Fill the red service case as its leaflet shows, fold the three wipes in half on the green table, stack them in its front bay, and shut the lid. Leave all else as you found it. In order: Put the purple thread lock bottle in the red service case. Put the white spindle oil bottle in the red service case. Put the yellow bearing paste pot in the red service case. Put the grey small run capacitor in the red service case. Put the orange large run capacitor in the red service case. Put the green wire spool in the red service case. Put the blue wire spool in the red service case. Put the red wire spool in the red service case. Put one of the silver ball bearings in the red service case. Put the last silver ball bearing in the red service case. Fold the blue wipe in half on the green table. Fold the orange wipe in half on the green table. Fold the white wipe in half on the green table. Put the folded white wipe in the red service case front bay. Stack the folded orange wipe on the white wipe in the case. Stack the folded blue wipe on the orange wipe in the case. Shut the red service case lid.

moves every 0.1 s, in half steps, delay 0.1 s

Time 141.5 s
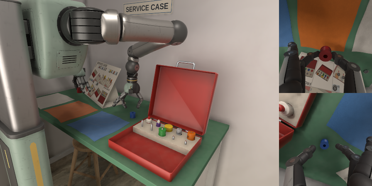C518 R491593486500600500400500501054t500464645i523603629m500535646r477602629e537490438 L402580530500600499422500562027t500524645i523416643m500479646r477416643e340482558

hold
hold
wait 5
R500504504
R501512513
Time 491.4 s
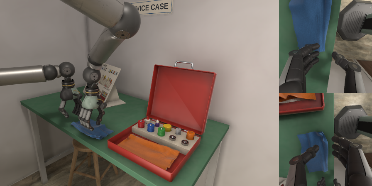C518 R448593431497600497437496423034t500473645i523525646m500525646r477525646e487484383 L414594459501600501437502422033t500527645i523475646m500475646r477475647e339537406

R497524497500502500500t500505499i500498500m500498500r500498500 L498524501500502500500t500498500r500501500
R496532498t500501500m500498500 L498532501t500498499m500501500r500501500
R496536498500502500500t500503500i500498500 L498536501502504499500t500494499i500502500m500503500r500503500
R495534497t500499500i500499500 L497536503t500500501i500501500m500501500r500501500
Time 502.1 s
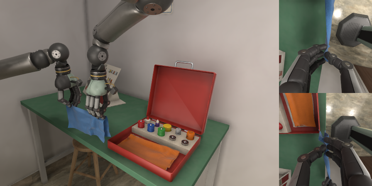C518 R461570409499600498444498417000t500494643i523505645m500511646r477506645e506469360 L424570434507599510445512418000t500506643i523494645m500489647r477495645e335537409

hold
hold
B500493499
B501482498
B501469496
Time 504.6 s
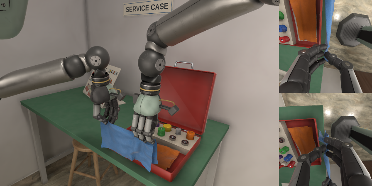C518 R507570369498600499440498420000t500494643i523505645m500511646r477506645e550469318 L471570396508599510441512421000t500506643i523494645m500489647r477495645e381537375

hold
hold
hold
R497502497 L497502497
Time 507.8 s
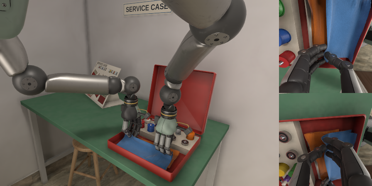C518 R529602398500600500439500420000t500494643i523505645m500511646r477506645e534485338 L494602425500600500439500421000t500506643i523494645m500489647r477495645e411530388

R512506516 L512506516
R511506515 L509508516
R509506513 L508506514
R505504509 L507504510
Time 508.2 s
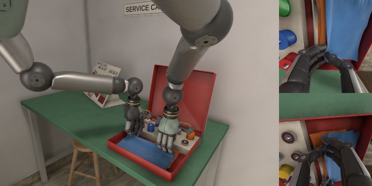C518 R532603401500600500439500420000t500494643i523505645m500511646r477506645e531486341 L496604428500600500439500421000t500506643i523494645m500489647r477495645e414529390

R504502504 L504500507
L500500503
R499498499
hold
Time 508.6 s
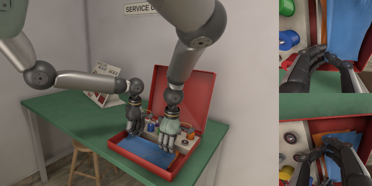C518 R533604402500600500439500420000t500494643i523505645m500511646r477506645e529487343 L497605429500600500439500421000t500506643i523494645m500489647r477495645e416528392

hold
R496498496t500503499i500501500m500495499 L496498496t500496498r500499500
R495498494t500499500i500503501m500497499r500502501 L495498494t500501500i500498500m500504499r500498501
R495498494t500492502i500508502m500503500r500507502 L495498494t500508502i500493501m500499500r500493502
R493498493t500494502i500505502m500501500r500505502 L493498493t500506502i500496501m500501500r500496501
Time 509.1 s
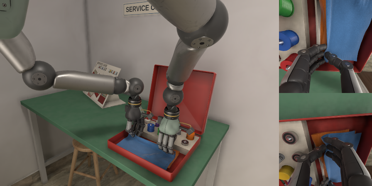C518 R532604402500600500439500420000t500493643i523506645m500510646r477507645e530487342 L497604429500600500439500421000t500507643i523493645m500489647r477493645e416528391

R493498493t500492501i500507501m500504500r500506501 L493498493t500509502i500494501m500497500r500494501
R495496494t500491500i500508500m500506500r500508500 L492498494t500509501i500493501m500493500r500492500
R496494496t500491500i500509500m500508500r500509500 L494494497t500510500i500491500m500491500r500491500
R497490497 L499492499
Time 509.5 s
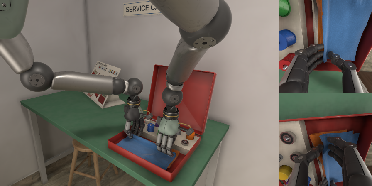C518 R532604400500600500439500420017t500482645i523517646m500516646r477517647e531487341 L496604428500600500439500421016t500518645i523484647m500484647r477484646e414529390

R497488497 L499490499
R497490497r500501500 L497488497
R497486497 L496486496
R496482496 L496482496
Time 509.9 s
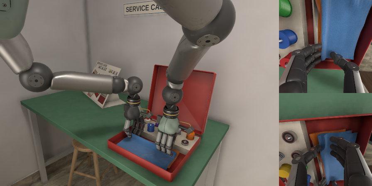C518 R531602400500600500439500420024t500479645i523520647m500520646r477520647e532486340 L496602427500600500439500421024t500522645i523480646m500480647r477480646e414529390

R490480493 L492482491
R486484488t500501500i500498500m500499500r500498500 L486484485t500498500i500501500m500502500r500501500
R479488484i500499500m500500501r500499500e510490493 L481488477t500499500i500499500m500501500r500501500
R471492478t500504499i500498499m500498499r500498499 L477492472t500496499i500502500m500502500r500502500
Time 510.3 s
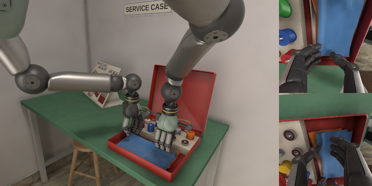C518 R529599398500600500439500420023t500479645i523519647m500520646r477519647e534484338 L494599425500600500439500421023t500521645i523481646m500481647r477481646e412530388

R470496476t500501500i500499500m500499500r500498500 L474496469t500499500i500501500r500501500
R473500476r500499500 L476498471i500499500
R481506485t500502500i500499500m500498500r500499500 L484504479t500497499i500501499m500502499r500502499
R489512491499500501500t500501500i500499500m500499500r500499500 L492510488t500499500i500501500m500502500r500501500
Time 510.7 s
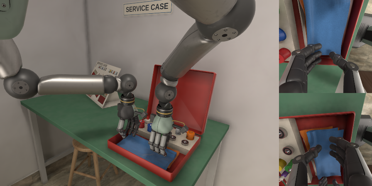C518 R523599393501600500439501420020t500481645i523518647m500518646r477518646e537483335 L489599418500600500439500421019t500519645i523481646m500482647r477482646e405533383

R493514495t500500501 L496516496i500500501m500501500
R497516497t500503499i500498499m500498499r500498499 L497518500t500497499i500501500m500502500r500501500
R499512499t500501500i500499500m500499500r500499500 L497512500t500493498i500503499m500503499r500503499
R497506500t500502499 L496506498t500499501i500503500m500501500r500501500
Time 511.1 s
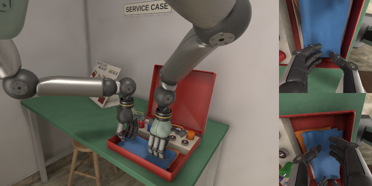C518 R523602393500600499439500420018t500482645i523517646m500517646r477516646e536485335 L489602418500600500439500421016t500518644i523482646m500484646r477483646e405533383

R497502500t500504499i500498500m500499500r500498500 L497502497t500500501i500501500m500501500
Rt500500501i500499500r500500501 L499500499t500503502m500499501
R499498499t500501500r500499500 Li500501500
Rt500498501m500499500r500501500 Lt500501500m500499500
hold
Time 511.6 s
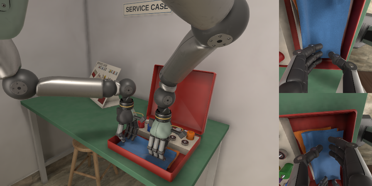C518 R523603393500600500439500420015t500483645i523516646m500516646r477516646e535486335 L489603418500600500439500421015t500517645i523484646m500484646r477484646e405533383

hold
hold
L499498499
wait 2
R505506509 L508506509
R513512518 L515512516
R511514517 L513514518
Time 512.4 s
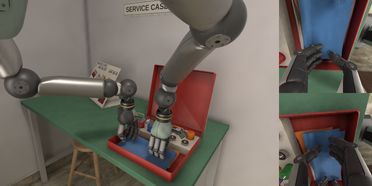C518 R524604394500600500439500420016t500482645i523516646m500516646r477516646e535486336 L490604419500600500439500421016t500517645i523484646m500484646r477484646e406533384

R508512512 L508514512
R501508504 L504512504
R500506500 L499510499
hold
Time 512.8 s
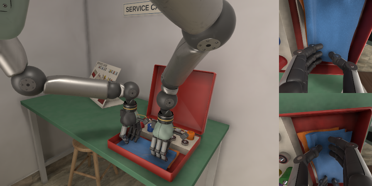C518 R526607397500600500439499420016t500482645i523516646m500516646r477516646e531488339 L492607421500600500439500421016t500517645i523484646m500484646r477484646e410531386

hold
R499500499
hold
Ri500500501
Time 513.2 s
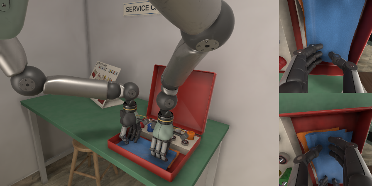C518 R526607397500600500439500420016t500482645i523516646m500516646r477516646e531488339 L492608421500600500439500421015t500517645i523484646m500484646r477484646e409531386

Lr500500501
hold
Lr500501501
Ri500501500 L500502500
R501500501 L500502503
R503500503 L501500504
R503500503 L503500506r500499500
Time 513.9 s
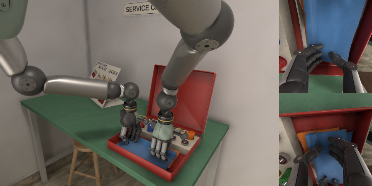C518 R526607397500600500439500421016t500482645i523516647m500516646r477516646e531488340 L492608422500600500439500421015t500517645i523485646m500484646r477485647e410531387

R503500503 L504500504
R503500503 L505500506
R503498503 L504500507i500499500r500496501
R503498503i500499500 L503500506r500496501
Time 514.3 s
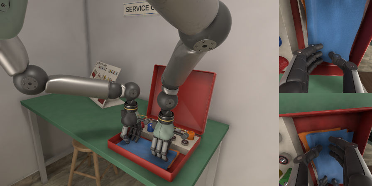C518 R527607398500600499439499421016t500482645i523517647m500516646r477517646e530488340 L493608423500600500439500421015t500517645i523485646m500484646r477487646e412530388

R503500503 L503500506r500495501
R503500503 L503500506
Ri500498500 L503500503r500495502
R501500501 L501500501m500500501r500495502
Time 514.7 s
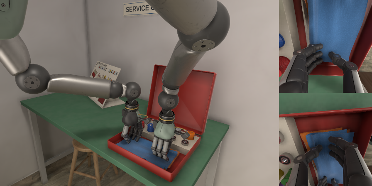C518 R527607398500600499439499420016t500482645i523517647m500516646r477517646e530488341 L494608424500600500439500421015t500518645i523484646m500484646r477486646e412530388

R500500500
Lm500499501r500495502
hold
Ri500498499 Lr500494501
Lr500494501
Lr500494502
hold
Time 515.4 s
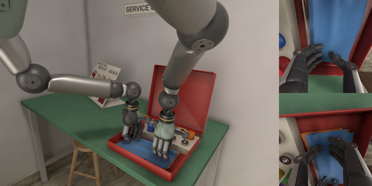C518 R528607399500600499439500421016t500482645i523515646m500516646r477517646e530489341 L494608424500600500439500420015t500517645i523484646m500485647r477484646e413530389

Lm500498500
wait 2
R499496499 L499498501
R499492499 L499492501
R500484500i500500501 L497486500
R499474499 L496476498m500501500r500498501
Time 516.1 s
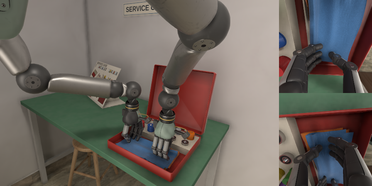C518 R528607399500600500439500420016t500482645i523515646m500516646r477516646e530488341 L494607424500600500439500420016t500517645i523484646m500483647r477482647e412530388

R494460497503500497500i500501500 L492462497r500501500
R490450495 L487452495r500504499
R492446494504500499500 L485448492
R492446497504500499500 L486446494r500503499
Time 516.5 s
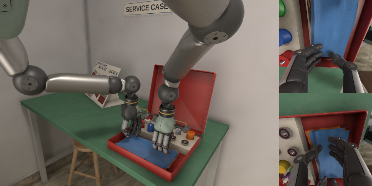C518 R527599398501600501439501420016t500482645i523516646m500516646r477516646e535484338 L493600424500600500439500421015t500517645i523484646m500484647r477481648e410531387

R494454497503500497500 L489456494
R494468497 L492470497
R496484498 L496486498
hold
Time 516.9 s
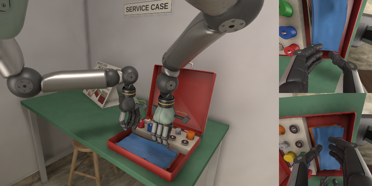C518 R526589398503600504439504421016t500482645i523516646m500516646r477516646e539479334 L491591423500600500439500420015t500517645i523484646m500484647r477484647e408532384

hold
hold
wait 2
R497500497
hold
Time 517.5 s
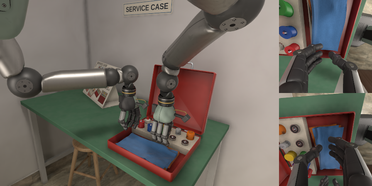C518 R526589398503600503439504421016t500482645i523516646m500516646r477516646e540478334 L491590423500600500439500421015t500517645i523484646m500484647r477484647e408532384

hold
L497498500
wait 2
R498484504503500497500t500497500i500503500m500503500r500503500 L487494501t500504500i500496500m500496500r500497499
R498466510504502496500 L476486503t500507500i500493500m500493500r500493499
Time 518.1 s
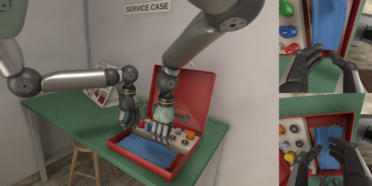C518 R526589398503600503439504421016t500482645i523516646m500516646r477517646e540478334 L490590423500600500439500421015t500518645i523484646m500484647r477484647e408532384

R499444517507502496500r500502500 L460478507t500510500i500490500m500490500r500490500
R498426524510500493500 L447472510t500512500i500489500m500489500r500488500
R499414525510500491500e514452501 L440468512t500512500i500488500m500488500r500488500
R500412527510500491500 L440468512t500513500i500488500m500488500r500488500
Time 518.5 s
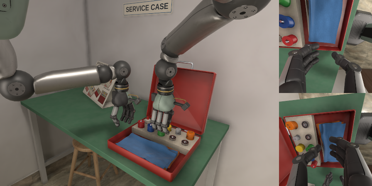C518 R526576402507599510439512422021t500480645i523519646m500518646r477519646e542473333 L481585425500600500439500421037t500528645i523473646m500473647r477473646e403534381

R500414527510500493500 L442470510t500510500m500491500r500491500
R500414527512500492500 L440470512t500501500i500500501m500499500r500500501e483502475
R500414527510500491500 L441478513t500501500i500499500m500499500r500499500e485502478
R500414527509500492500 L446488515t500504500i500496500m500496500r500497500
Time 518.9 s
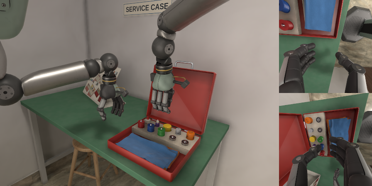C518 R527557408514597518441523423021t500480645i523519646m500518646r477519646e545463332 L468579428501600500439500420054t500537645i523465647m500465647r477465647e396536376

R499414528512500492500 L445494517t500508500i500492500m500492500r500492500
R500416527512500492500 L447498519t500511500i500490500m500490500r500490500
R506422533509500492500e494440514 L447502519t500512500i500489500m500489500r500488500e492500497
R511428542509500492500e488436522 L447500519t500512500i500488500m500488500r500488500e488500490
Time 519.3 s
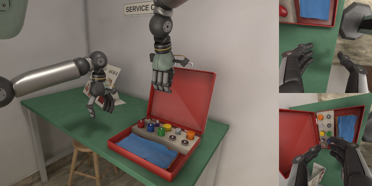C518 R528536416520594527442533425021t500480645i523519646m500519646r477519646e545450334 L455578432500600500439500421073t500546645i523455647m500455647r477455647e391537371

R519434550509500492500e486454521 L447502519t500513500i500488500m500488500r500488500e486500488
R524442556509500492500e486472521 L447502519t500510500i500491500m500491500r500491500e489502491
R527446556510500493500e485478522 L448500518e490502493
R527448556509500495500 L453500516e492500494
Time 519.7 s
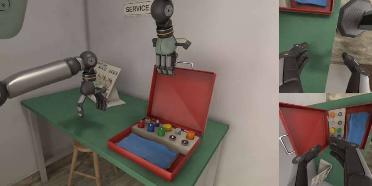C518 R533525426525591532444541428021t500480645i523519646m500519646r477519646e543443337 L445579436500600500439500420096t500557645i523444647m500444647r477443647e389537368

R527446556509500495500 L463500513e497500497
R527446559509500492500 L474500507e497500500
R529446558509500492500 L487498504500502500500e498500504
R526450555509500492500
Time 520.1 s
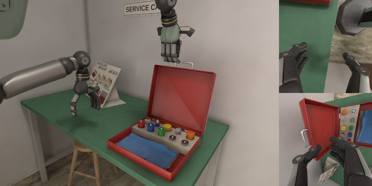C518 R539513440529588538446548430021t500480645i523519646m500519646r477519646e539437343 L438579439500600500439500421098t500559645i523443647m500443647r477442647e387537366

R527456554510500493500
R528466551510500493500
R527490541
R523514534
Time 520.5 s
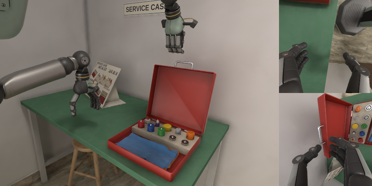C518 R545505452533584543449554434021t500479645i523519646m500519646r477519646e534435348 L438579439500600500439500421099t500559645i523443647m500442647r477442647e387537366

R523528531
R523532528
R520534525
R519532523
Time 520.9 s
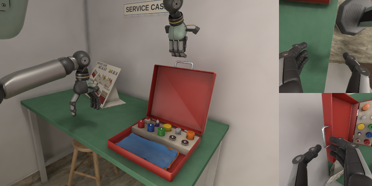C518 R551511459533584543449554434021t500479645i523519646m500519646r477519646e529439354 L438579439500600500439500421099t500559645i523443647m500442647r477442647e387537366

R516524518
R509514510
R503506503
hold
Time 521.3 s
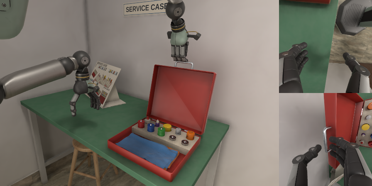C518 R554516464533584543449555434021t500479645i523519646m500519646r477519646e524444359 L438579439500600500439500421099t500559645i523443647m500442647r477442647e387537366

hold
hold
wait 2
R500498494
hold
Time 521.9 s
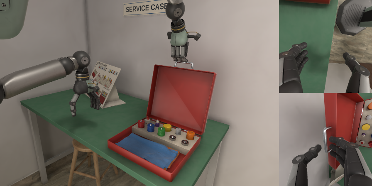C518 R554517464533584544449555434021t500479645i523519646m500519646r477519646e525444359 L438579439500600500439500421099t500559645i523443647m500442647r477442647e387537366

hold
hold
R500502500
R503508503
R505516506
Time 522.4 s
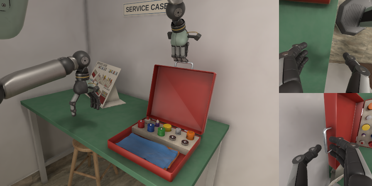C518 R554517464533584544449555434021t500479645i523519646m500519646r477519646e524444359 L438579439500600500439500421099t500559645i523443647m500442647r477442647e387537366

R507520507499500499500
R505520509
R505520509
R505516506
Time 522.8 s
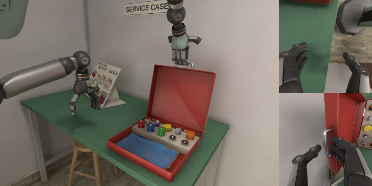C518 R556521466533584543449554433021t500479645i523519646m500519646r477519646e520447363 L438579439500600500439500421099t500559645i523443647m500442647r477442647e387537366

R503510503t500502500i500499500m500499500r500499500
R501506499t500505500i500496500m500496500r500495500
Rt500505500
R502500496t500505500i500496500m500496500r500495500
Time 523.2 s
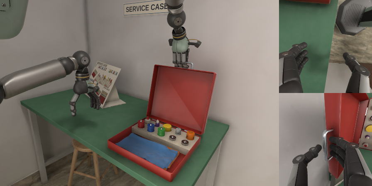C518 R557525468533584543449554433017t500482645i523517646m500517646r477517647e517450365 L438579439500600500439500421099t500559645i523443647m500442647r477442647e387537366

Rt500501500i500501500m500501500r500499500
R499500496t500504499i500498500m500499500r500498500
Rt500502500i500499500
Rt500501500i500500501m500501500r500499500
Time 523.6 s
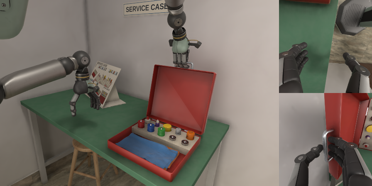C518 R557525468533584543449554433012t500486645i523515646m500515646r477513647e516451365 L438579439500600500439500421099t500559645i523443647m500442647r477442647e387537366

Rt500504499i500499500m500499500r500498500
Rt500500501r500499500
Rt500501500m500501500
Rt500499500i500498500m500498500
Rt500499500
hold
R499496493
hold
